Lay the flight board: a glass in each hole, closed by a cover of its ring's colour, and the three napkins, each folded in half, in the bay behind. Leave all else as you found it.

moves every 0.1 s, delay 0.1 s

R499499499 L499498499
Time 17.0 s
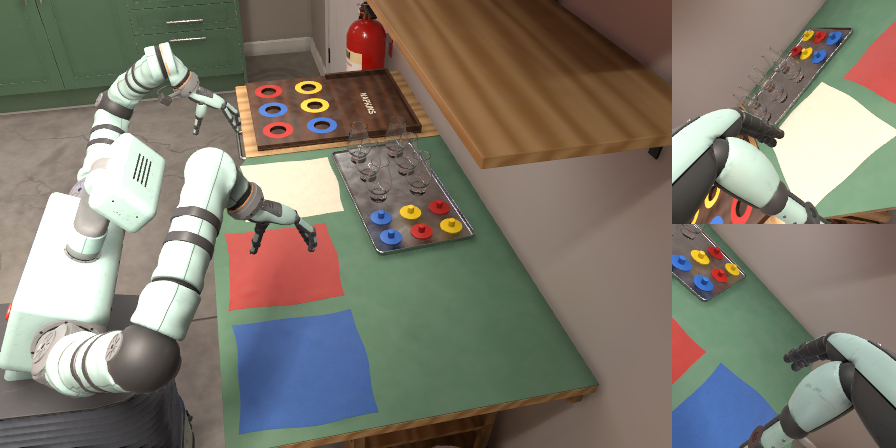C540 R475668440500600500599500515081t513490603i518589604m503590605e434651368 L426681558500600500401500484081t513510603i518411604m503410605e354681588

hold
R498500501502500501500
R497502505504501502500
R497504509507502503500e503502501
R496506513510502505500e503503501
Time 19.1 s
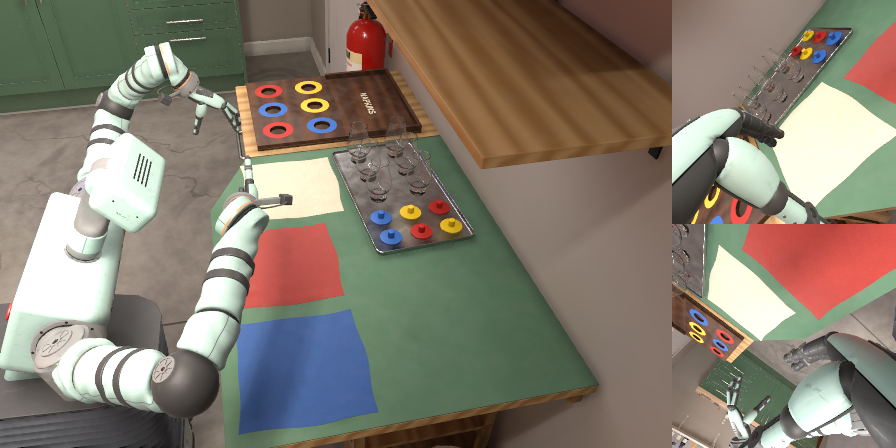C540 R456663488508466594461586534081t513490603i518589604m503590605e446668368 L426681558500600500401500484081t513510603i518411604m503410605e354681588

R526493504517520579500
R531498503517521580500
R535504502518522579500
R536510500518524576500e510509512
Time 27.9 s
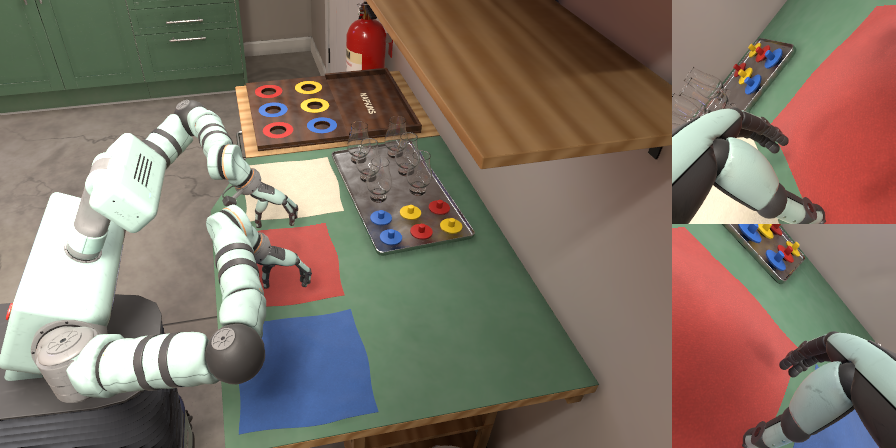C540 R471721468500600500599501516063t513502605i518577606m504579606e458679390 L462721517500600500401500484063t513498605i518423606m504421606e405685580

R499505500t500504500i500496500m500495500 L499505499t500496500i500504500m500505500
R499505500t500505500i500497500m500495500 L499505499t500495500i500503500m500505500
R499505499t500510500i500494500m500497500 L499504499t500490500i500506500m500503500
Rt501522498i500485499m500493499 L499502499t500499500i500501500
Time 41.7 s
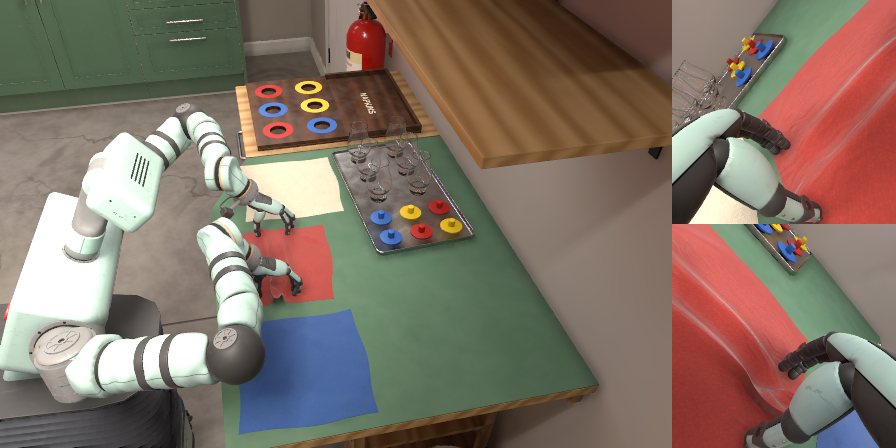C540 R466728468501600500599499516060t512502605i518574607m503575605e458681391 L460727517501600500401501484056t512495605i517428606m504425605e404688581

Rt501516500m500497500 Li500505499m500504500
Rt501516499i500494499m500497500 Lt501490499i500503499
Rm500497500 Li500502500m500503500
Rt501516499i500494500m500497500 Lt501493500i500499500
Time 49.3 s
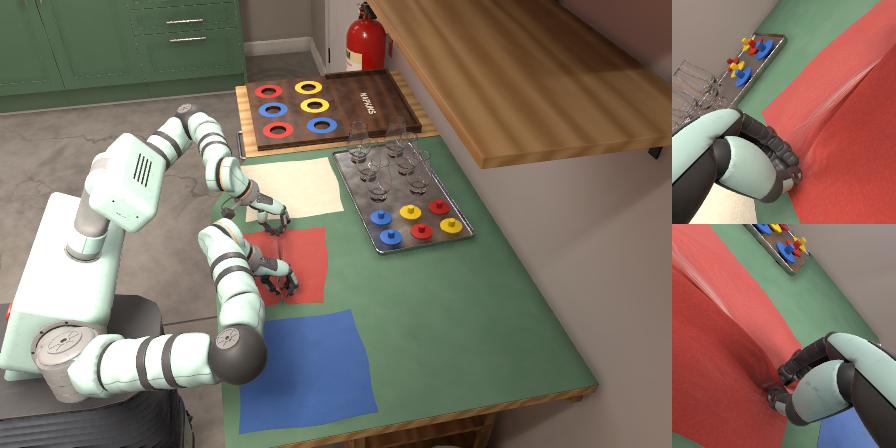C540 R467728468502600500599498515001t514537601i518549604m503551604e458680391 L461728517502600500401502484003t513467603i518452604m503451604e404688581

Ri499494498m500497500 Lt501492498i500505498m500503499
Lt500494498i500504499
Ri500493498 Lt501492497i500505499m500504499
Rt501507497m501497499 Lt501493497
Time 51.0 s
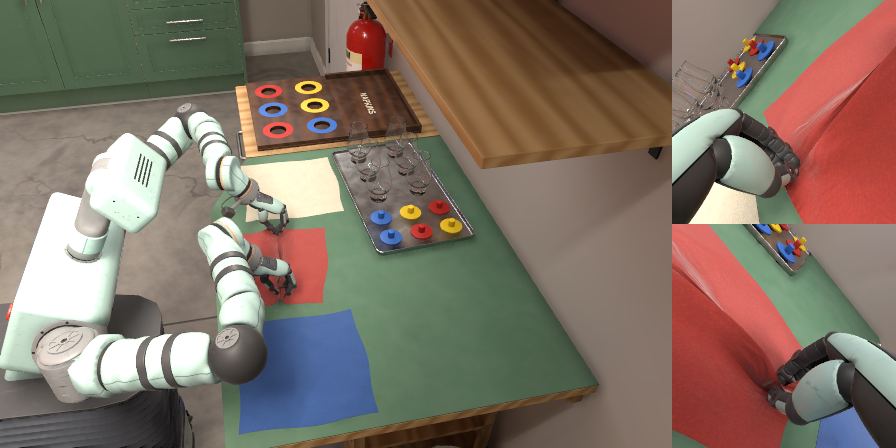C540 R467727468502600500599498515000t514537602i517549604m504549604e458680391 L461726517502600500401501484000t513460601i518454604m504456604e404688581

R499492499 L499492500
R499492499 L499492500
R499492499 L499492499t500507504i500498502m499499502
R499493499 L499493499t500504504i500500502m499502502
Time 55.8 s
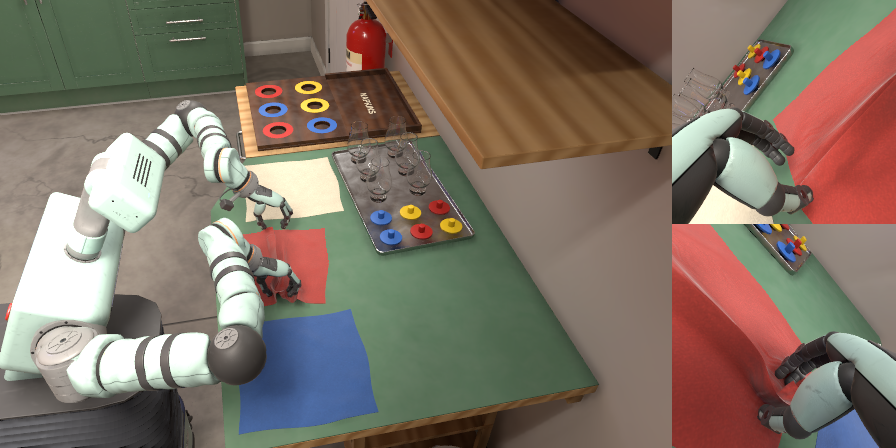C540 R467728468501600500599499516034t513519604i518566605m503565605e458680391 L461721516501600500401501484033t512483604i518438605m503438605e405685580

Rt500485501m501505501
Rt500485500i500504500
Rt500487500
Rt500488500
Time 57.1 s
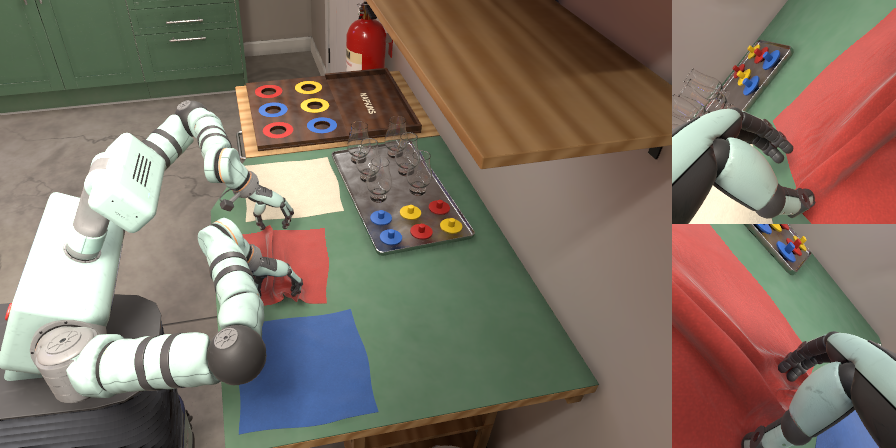C540 R467728468501600500599499516058t512500604i518570605m504572605e458680391 L461721516501600500401501484039t512487604i518435605m503435605e406685579

Rt501512500i500496500m500496500
Rt501508500i499500500m499500500 Lt500503500i500497500m500497500
Rt500502500i500505500m500506500
Rt500496500i500510500m500511500
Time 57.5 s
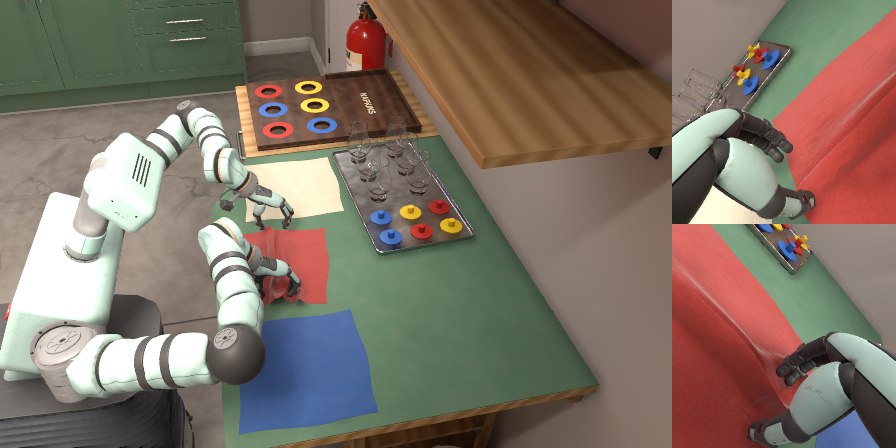C540 R466728468501600500599499516048t512506605i518567605m503567605e458680391 L461721516501600500401501484043t512489604i518433605m503433605e406685579

Rt501494500i500512500m500511501
Rt501493500i500512500m500508501
Rt501493499i500510499m500506500
Rt501493499i500503499m500507500
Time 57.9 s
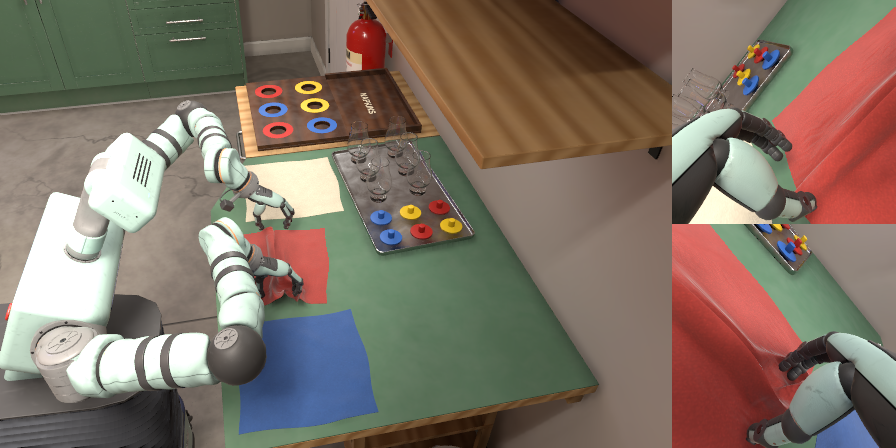C540 R467728468501600500599499515060t512504605i517578606m504575605e458680391 L461721516501600500401501484045t512490604i518432605m503432605e406685579

Rt501492499m500507500
Rt501489499i500502500m500509500 Lt501502500i500499500m500499500
Rt501488499
Rt500490499i500501501m499509500 L500498498m500499500
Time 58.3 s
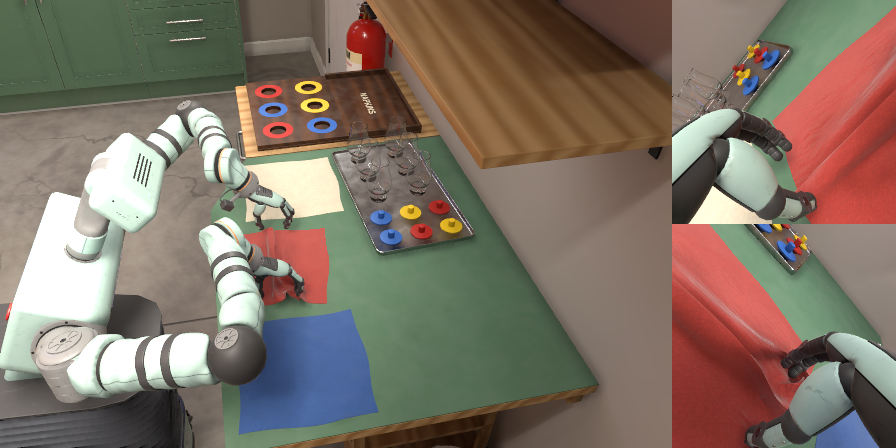C540 R467728468501600500599499515070t513498604i517581605m504579605e458680391 L461721516501600500401501484046t512490604i518431605m503431605e406685579

hold
Rt500495499i500502500m499511500 L500499499t500501500i499498500m500498500
Rt500497499m500512500
Ri501503500 Lt500501500i500498500
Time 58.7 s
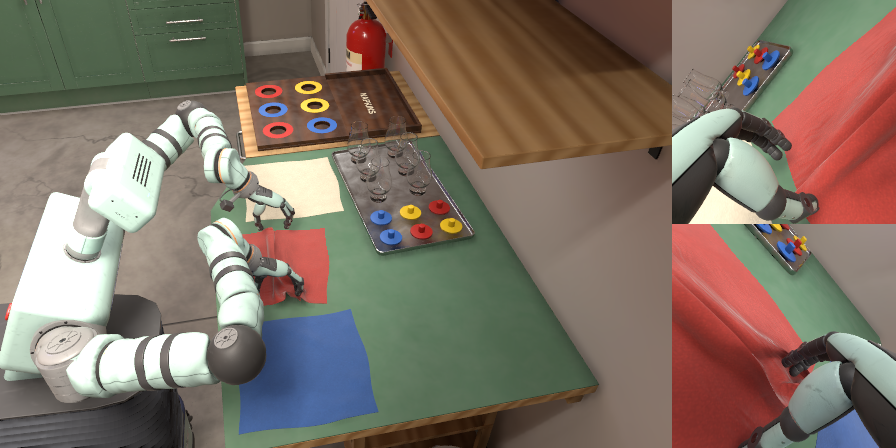C540 R466728468502600500599498516081t513489603i517583606m503583605e458680391 L461721515501600500401501484049t513492604i518430605m503430605e406685579

Rt500504501m500510499
Rt500503501i500503500m500512499 Lt500502500i500498500m500498500
hold
hold
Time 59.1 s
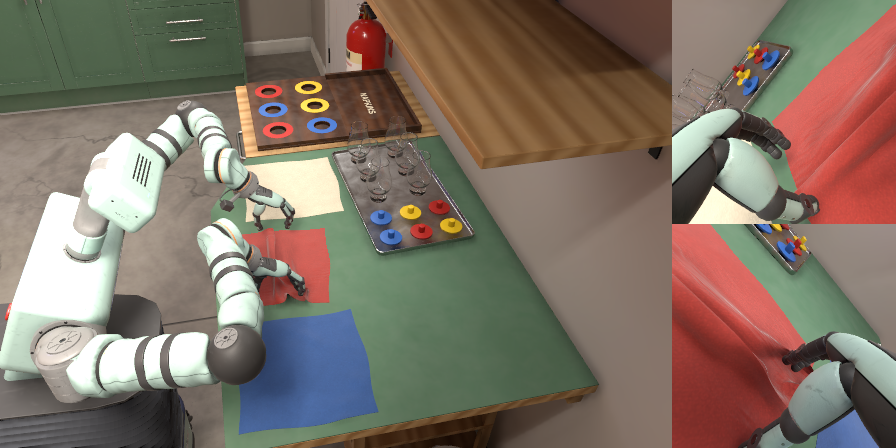C540 R466728468502600500599498516081t513490603i518586605m503592605e458680391 L461721515501600500401501484053t513493604i518428605m503428605e406685579

Rt500503501m500505499
Rt499500500i500504498m500506498 Lt500502500i500498500m500498500
Ri500505498m500505499 L500499498
Ri500506498m500499500
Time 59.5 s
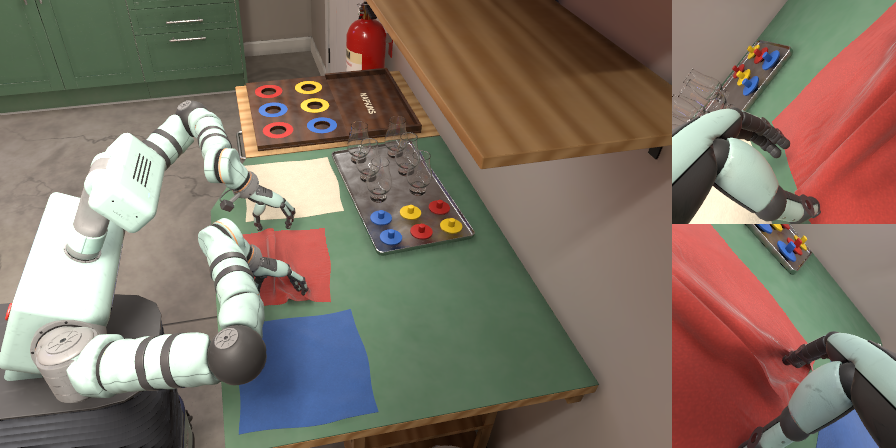C540 R467728468501600500599499516081t513489603i517585605m503597604e458680391 L461721515501600500401501484056t513495604i518426605m503426605e406685579

Rm500494501
Ri501506498m500493501
Rm500494501
Ri500499500m500494501
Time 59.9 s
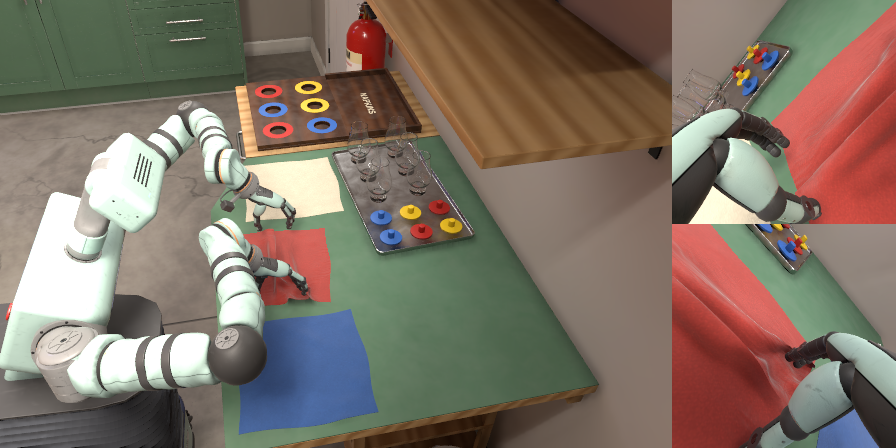C540 R467728468501600500599499515081t513489603i518591603m503593604e458680391 L461721515501600500401501484057t513495604i518426605m503426605e406685579

Ri500498501m500493502
hold
Rm500493502
Rt500502500
Rm500492501
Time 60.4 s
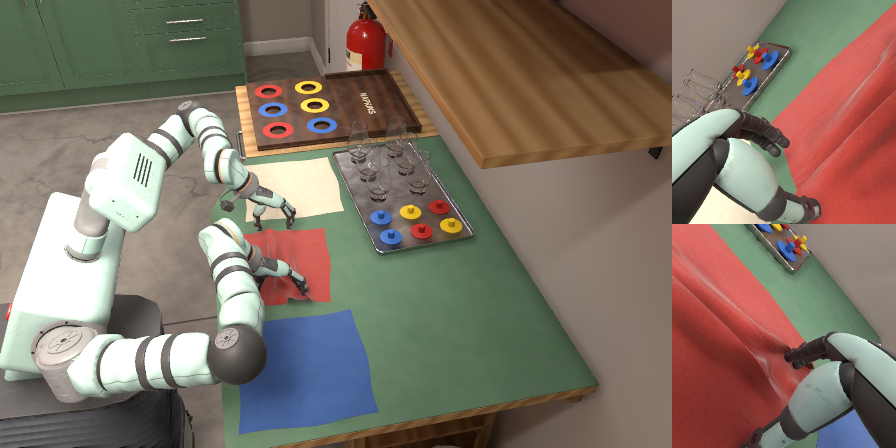C540 R467728468501600500599499515081t513489603i518589604m503593605e458680391 L461721515501600500401501484057t513495604i518426605m503426605e406685579

R498500499500500499500 L499499499t500504500i500497500m500497500
R498499499501500497500m500491502 L499500499500500498500
R498498499501500496500t500502501 L500500499501500497500t500505500i500496500m500496500
R498498499501500495500t500503501m500499501 L500500498501500498500t500504500i500496500m500496500
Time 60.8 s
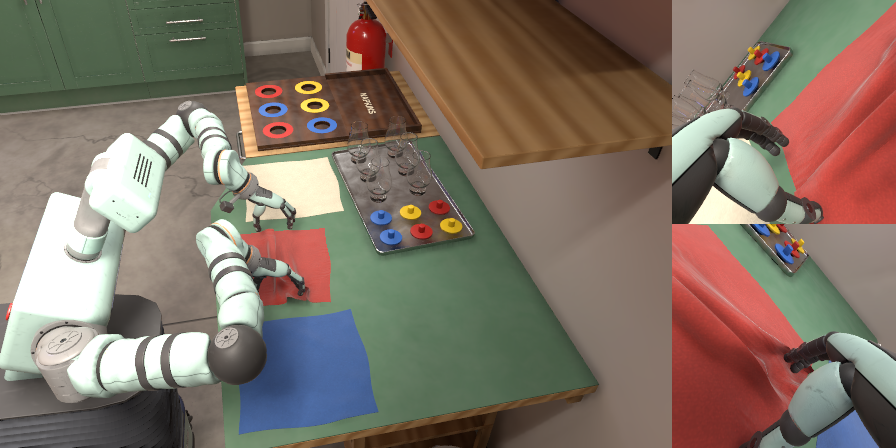C540 R467728468505600501599495515081t513490603i518589604m503584606e458680391 L462722515503600501401503484063t513499604i518423605m503423605e406685579

R498498500501500495500m500504499 L501501498500500498500t500504500i500496500m500496500
R498498499501500495500t500503501m500505499 L501501498500500497500t500505500i500495500m500495500
R498498499501500494500t500504501m500504499 L500501499501500497500
R498498499501500494500 L500501499501500498500t500505500i500495500m501494500
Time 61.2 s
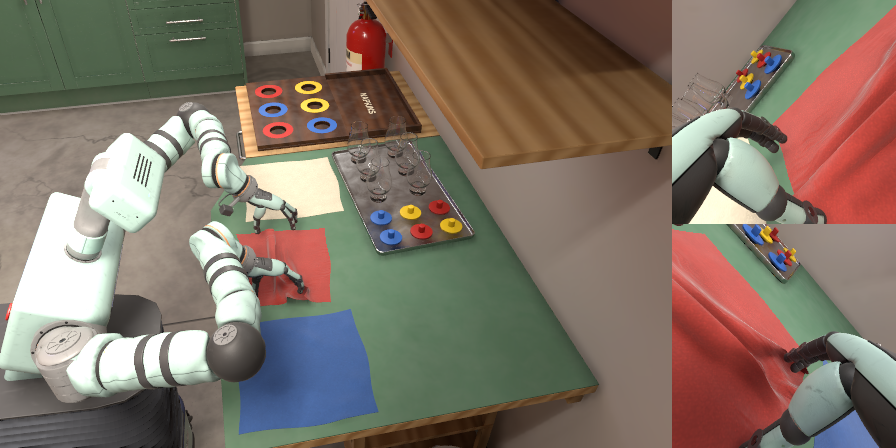C540 R466727468513599502598487515081t513490603i518589604m503589606e458678391 L462723515507600501401507484075t513504604i518417605m503417605e406686579

R499498499501500494500 L500501498500500498500
R499498499501500494500t501504500 L501501498500500497500t500505499i500495499m500494500
R498498499500500495500 L501501499
R497499499t501504500 L500503499
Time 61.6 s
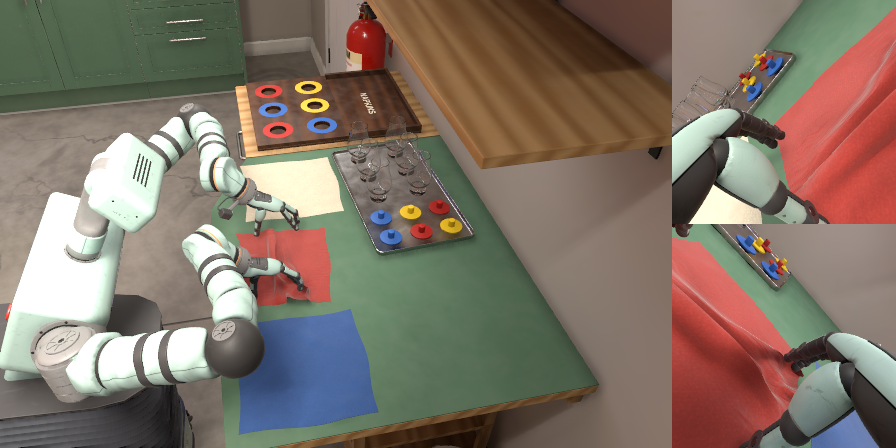C540 R466726468519598503597480515081t513492603i518589604m503589605e458677392 L463724514510599501402510484081t512509604i518412604m503411606e407687579

R496500499 L499504499
R495500498 L499504499
R495500498t501501501 L499504500
R495500499 L499504500
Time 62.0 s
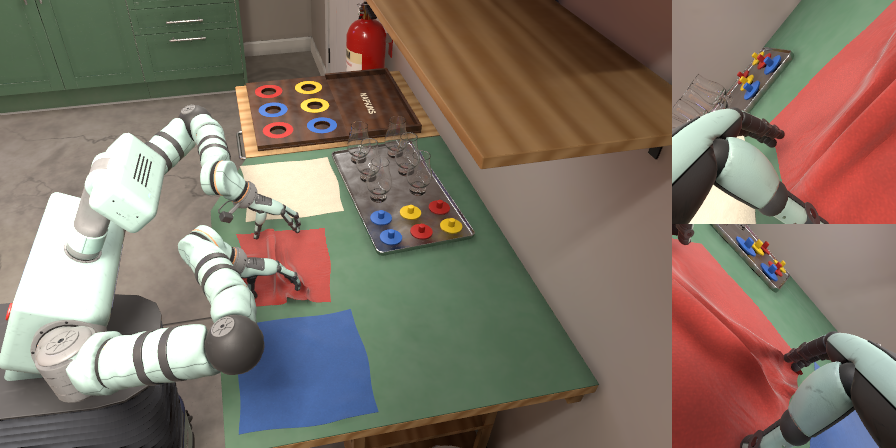C540 R464726467520598503597480515080t513496603i518589604m503589605e457676393 L463726514510599501402510484081t512510603i518411604m503410606e407688579

R494500499 L498503499
R493501498 L496500498
R492501498t501495499 L494500498
R492501498t501493498 L493500499
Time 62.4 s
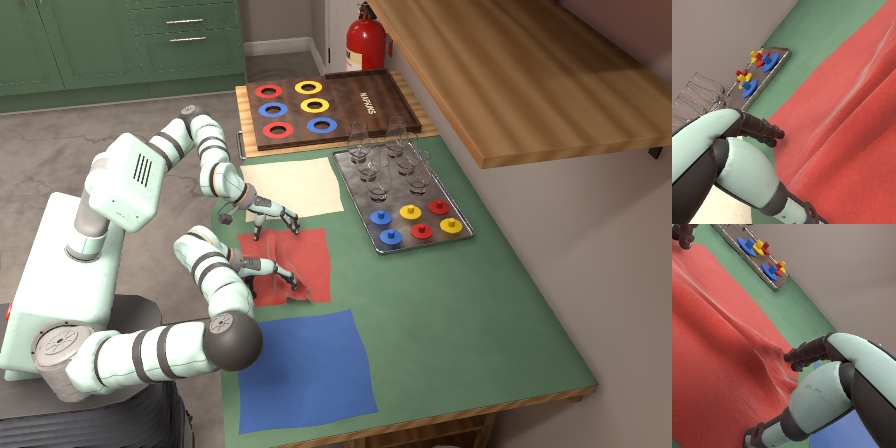C540 R462726467520598503597479515075t513502605i518589604m503589605e457674393 L462727514510599501402510484081t512509604i518411604m503410606e407689580

R492500498t502492498 L493500499
R492500498 L493500499t501503499
R492500498 L492500498
R492500498 L492500498t501506498
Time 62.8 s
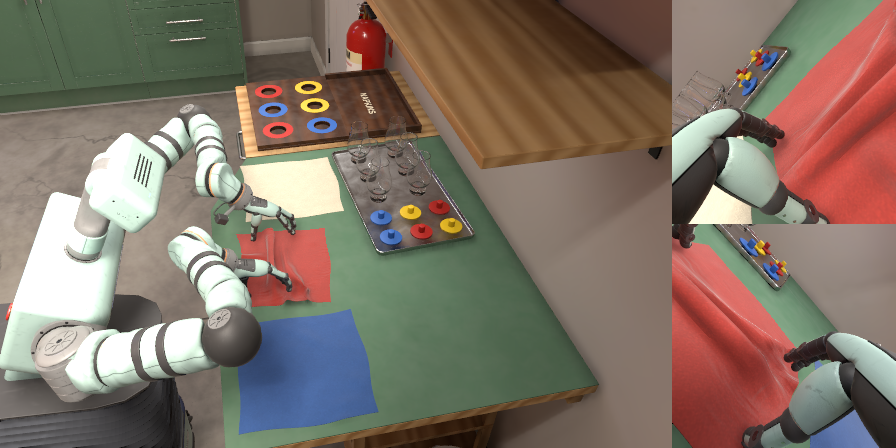C540 R459726466520598503597479515077t515500604i518589604m503589605e456673394 L459727514510600501402510484081t513506604i518411604m503410606e406688580

R492500499 L493500499t501507498
R492500499 L493500499t501507498
R492500498 L493500498t500506498
R492500498 L493499498
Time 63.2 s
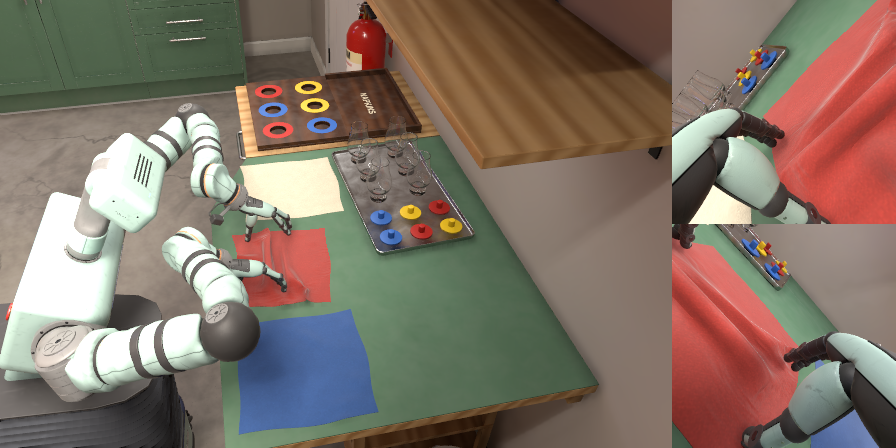C540 R457726466520598503597479515077t515500604i518589604m503589605e456671395 L457727514510599501402510484081t513511603i518411604m503410606e405687580

R492500498 L493499498
R492500498t500494499 L493499499
R493498498 L494497499t500501499
R495494499t499494499 L497493499
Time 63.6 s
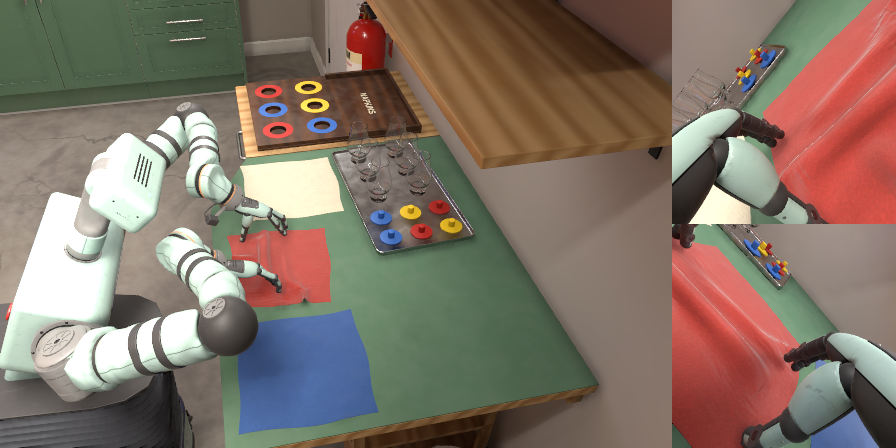C540 R454726466520598503597480515079t515498603i518589604m503589605e455669396 L454727513510600501402510484081t513513602i518411604m503410606e404687581

R498490499t499495500e500502498 L499490499t499500500
R499488499t498495500 L499489499t499497502
R500491499t499495500 L499491499
Rt499497500 L499494499t500498501
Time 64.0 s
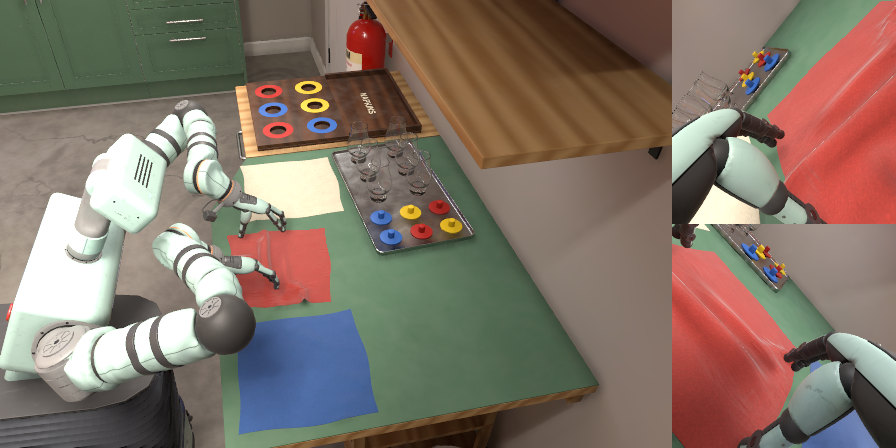C540 R454722466520598503597479515081t513491603i518589604m503589605e454667396 L454723513510599501402510484081t512511603i518411604m503410606e403685580

hold
hold
R503499500500500501500t500502501i500498501m500498500 L502499499t500498501i500501501m500502500
R507500499500500503500t500504501i500497501 L504499499500500501500t500495501i500503501
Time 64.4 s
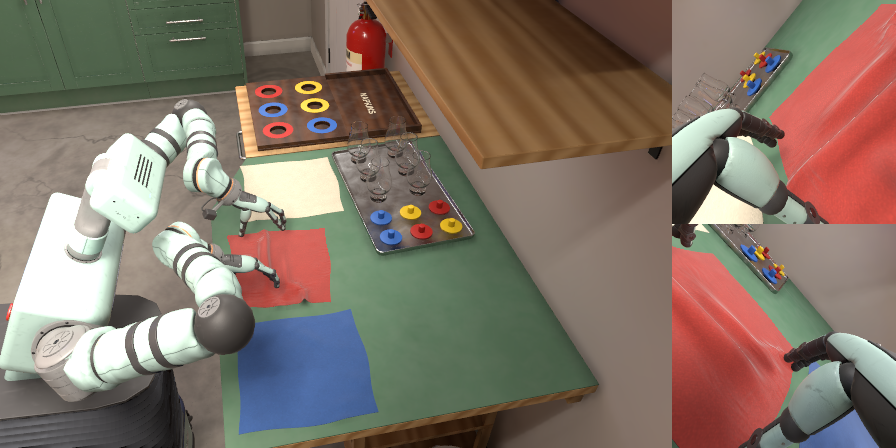C540 R454722466520598503597480515081t513490603i518589604m503589605e454668395 L455723514510599501402510484081t513510603i518411604m503411606e404685580

R509500499500500504500t500506502i500498501m500499500 L505499499500500502500t500497501i500502501
R509500499500500504500t500511502i500497501m500499500 L505499499500500502500t500497501i500504501m500502500
R508500499499500503500t500503500i500496500m500495500 L504499500t500493502i500508501m500504500
R508500499499500503500t500501500m500498500 L504499500500500501500t500495500i500503500
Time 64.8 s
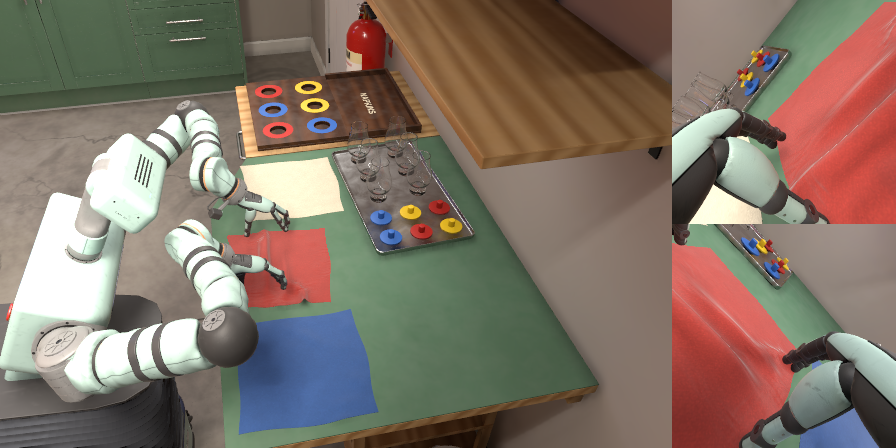C540 R459722466514599502598486515074t513499605i518585606m503586605e456672392 L457723514507600501402508484076t513505605i518419607m503414605e405685580

R508499499500500503500t500498499i500501500m500499500 L505498500500500502500i500498499m500504500
R508500499500500503500t500502500i500501499m500495500 L505499499500500502500t500499499i500495498m500504500
R509500499499500504500i500501499m500495500 L505499499500500501500t500499499i500496498m500504500
R509500500499500504500t499504500i500498499m500495500 L504499500500500501500t500497500i500499498m500505500
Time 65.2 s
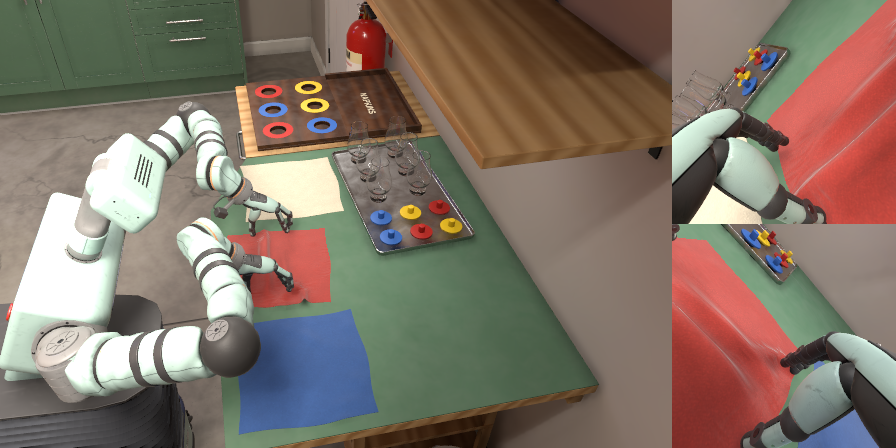C540 R463723465508600501598492515070t513499605i518580607m504581605e456675390 L460723514505600501401505484069t513501605i517421607m503419605e406686579

R508500500500500503500t500502500i500497499m500499500 L504499500500500502500i500502498m500505500
R508499499500500503500t500503500i500505499m500499500 L505498500t500495501i500496499m500501500
R509500499500500503500t500500499i500507498m500498500 L505498499499500501500t500498500i500496499m500501500
R508500499500500503500t500503500i500501499m500495500 L504499499499500501500t500498500i500502500m500503500
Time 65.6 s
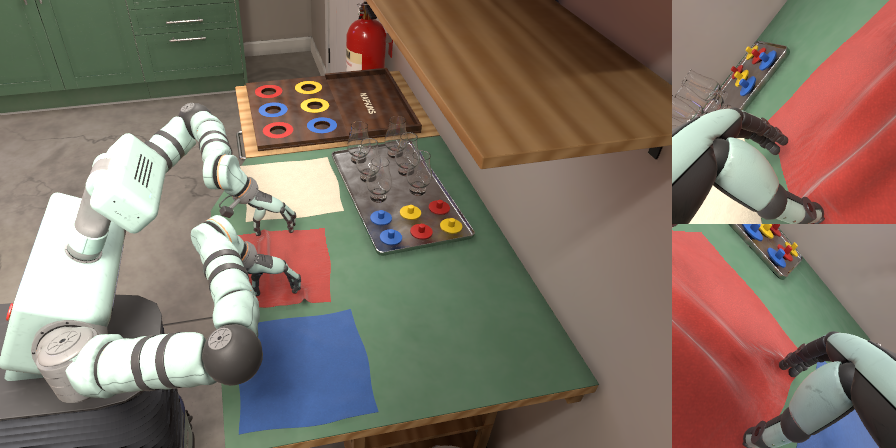C540 R467724465503600501599497515067t513502605i518583606m504579605e457678388 L462724514502600500401502484064t513497605i517418606m503422605e408686578

R504501499i500492499 L502501500500500501500i500503500
R500503500i500494499 L500503500i500503500
R499504500500500500500i500497498 L499504499i500502500
R499504500t500505500i500506500m500498500 L499504499
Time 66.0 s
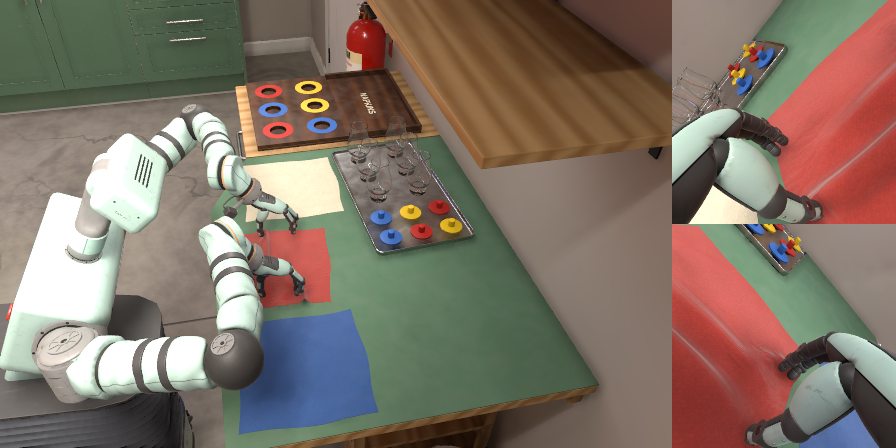C540 R468725465501600500599499516059t513504605i517575606m504575605e458679388 L463725514501600500401501484060t513496605i517422606m503425605e408687578

R499504499t500512500i500501501m500496500 L499504499i500502500
R499505499t499500500i500498500m500499500 L499504499
R499505499t500504500i500491499m500498500 L499504499i500498500
R499504499t500494500i500498499m500502500 L499504499t500493500i500502500m500503500
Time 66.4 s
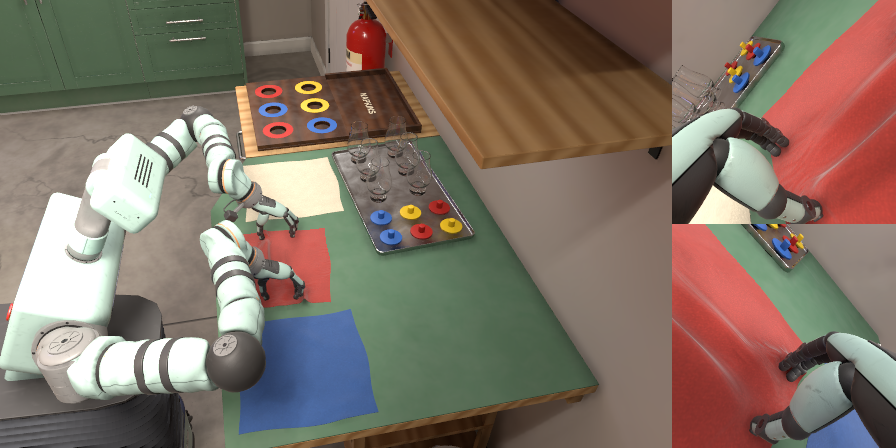C540 R468727465501600501599499515051t513510605i517574606m504573605e458680388 L463728514501600500401501484059t513496605i517424606m503425605e408689579

Rt500493499 Lt500499500i500500499m500500499
Rt500491499 Li500502500
Rt499492499i500499500m500499500 Li500499500
R499503500t499491500 Lt500493500i500503500m500503500
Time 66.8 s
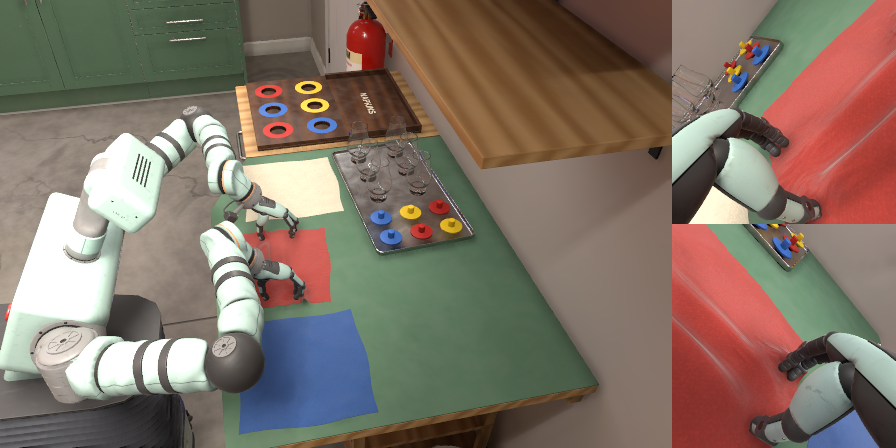C540 R468728465501600501599499515052t513509604i517574606m504573605e458681388 L463728514501600500401501484058t512496605i517425606m503426604e408689578

Lt501486499i500507500m500505500
Rt500491500 Lt501482499i500510500m500506500
Rt500492500i500498500m500498500 Lt501481499i500510500m500506500
Lt501482498i500510499m500505500
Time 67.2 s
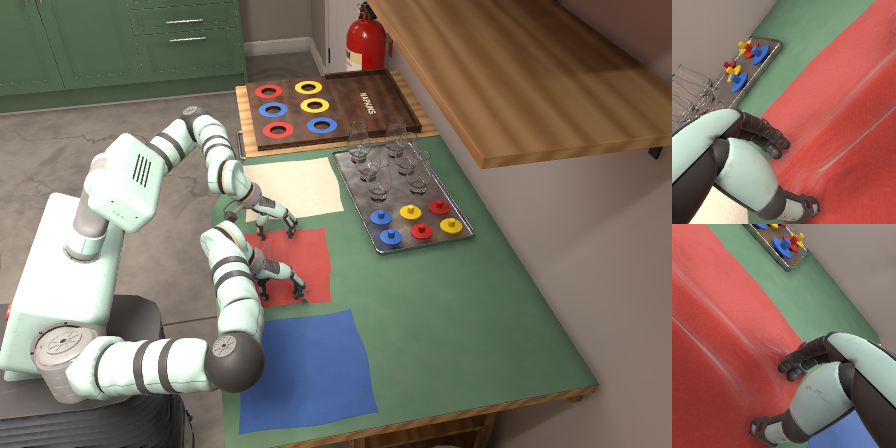C540 R468728465501600501599499515051t513509604i517572606m503573605e458681388 L463728514501600500401501484047t512491605i517430606m503432605e408689578

Rt500498500i500501500m500499500 Lt501483498i500509499m500505500
Rt500506500i500497500m500498500 Lt501487498i500505499m500504500
Rt501513499i500493500m500495500 Lt501490499i500501500m500504500
Rt501517498i500490499m500493499 Lt501493499
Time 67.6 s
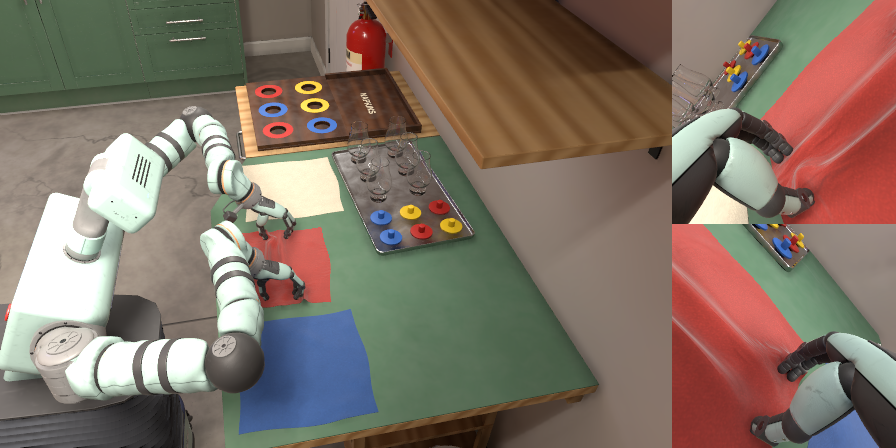C540 R468728465501600501599499515047t513511604i517569606m503573605e458681388 L462728514501600500401501484036t512485604i517437605m503436605e408689578

Rt501517498i500491499m500492499 Lt501495500
Ri500493499m500493499 Lt501498500i500498500m500498500
Rt501511499i500497500m500496500 Lt500503500i501496500m500496500
Rt501508499i501500500 Lt500504500i501495500m500495500
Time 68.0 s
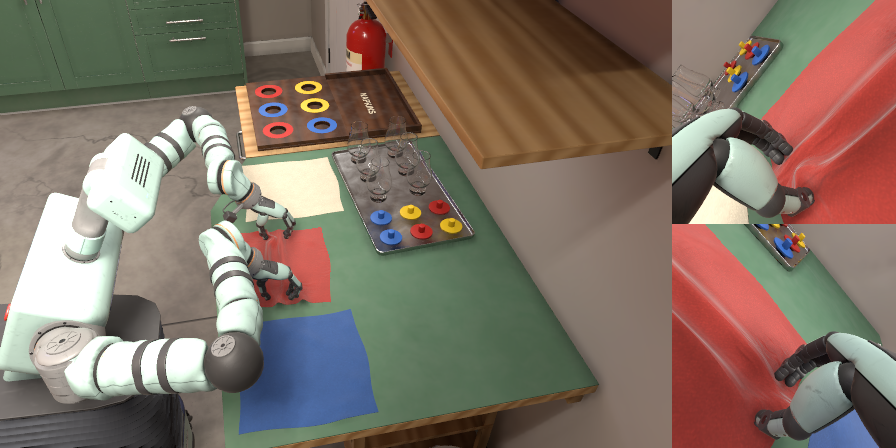C540 R467728465501600501599499516033t512516604i517560605m503564604e458681388 L462728514501600500401501484038t512486604i517435605m503436605e408689578

Rt501507499i500501500 Lt500504501m500496501
Rt501506500i500502501m500500501 Lt501504501
Rt500505500 Lt501502501i500501501m500500501
Rt500502500i500503500m500501500 Li500502500
Rt500498500i500504500m500503500 Lt501503500
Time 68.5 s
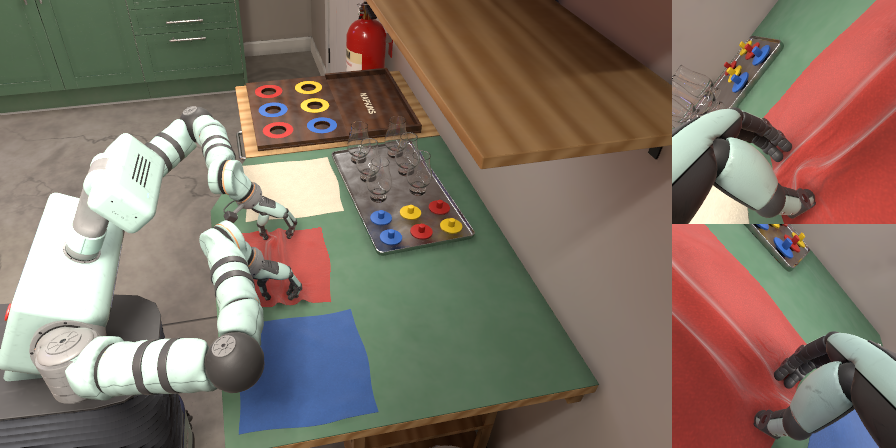C540 R467728465501600501599499516034t512515605i517561605m503563605e458681388 L463728514501600500401501484041t512487604i518432605m504433605e409689578

Rt500497500i500505500
Rt500497500
hold
Rt500499500i501500500m500499500 Lt501498500i500502500m500501500
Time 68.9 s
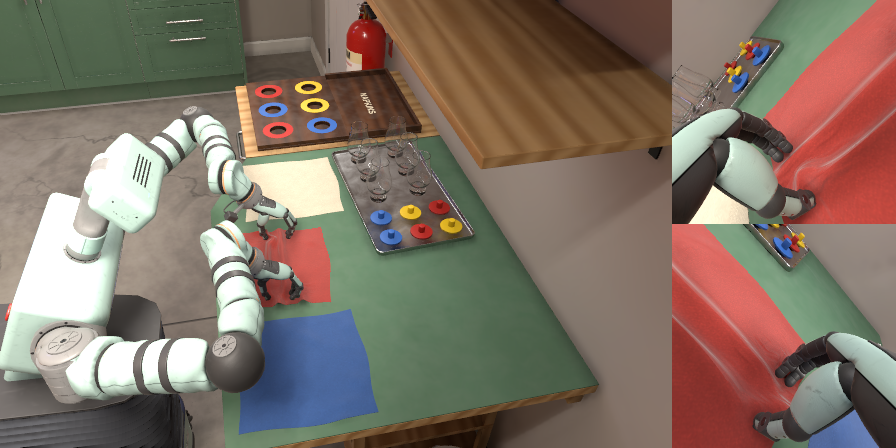C540 R468728465501600501599499515039t512514604i518565605m503565605e458681388 L463728514501600500401501484041t512488604i518434605m504434605e409689578

Rm500499501 Lt501491499i499506499m500503499
Ri500499500 Lt501485498i499509499m500505499
Lt501483497i500509499m500506499
Rt500502500m500499500 Lt501483497i500507499m500505499
Rt501508499i500495499m500497499 Lt501487498m500504500
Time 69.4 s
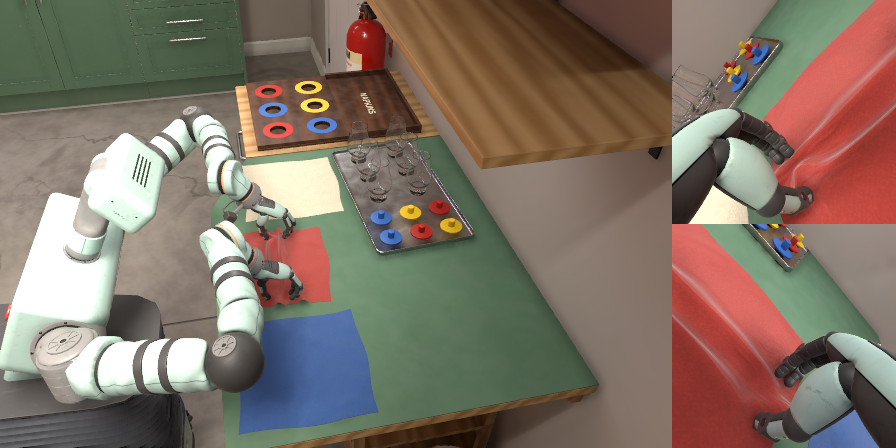C540 R468728465501600501599498515038t512514604i518564605m503565605e458681388 L462728514501600500401501484026t513479603i517443604m504439604e408689578

Rt501515498i500491499m500495499 Lt501496500i500502500m500503500
Rt501517497i500490498m500494499 Lt500501501i500500501
Rt501517497m500495499 Lt500503502m500502501
Rt501516497i500494499m500496499 Lt500504501i500499501
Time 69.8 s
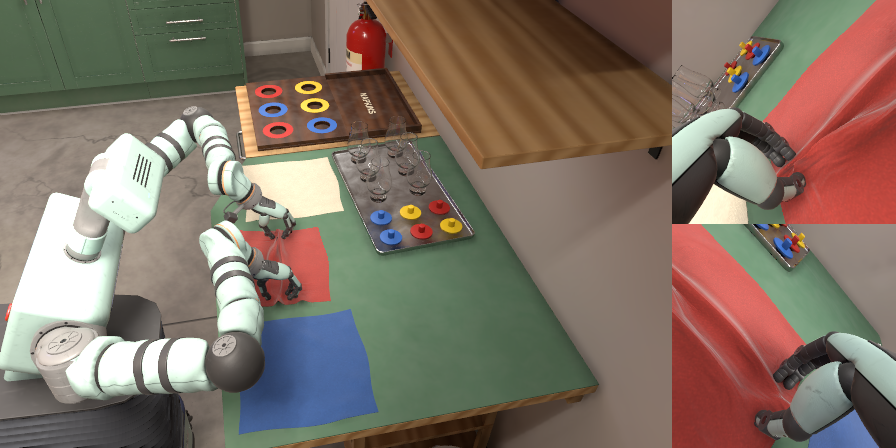C540 R467728465501600500599499516025t513520603i518555604m503560604e458681388 L463728514502600500401502484017t513472603i517445604m504441604e408689579

Rt501508499i500498500m500497500 Lt500506501i500497501m500500501
Rt500501501i500500501 Lt499509502i500495501m500498501
Rt500497501 Lt499509502i500494501m500497501
Rt500496501i500502501m500498501 Lt499510502i500493501m500497501
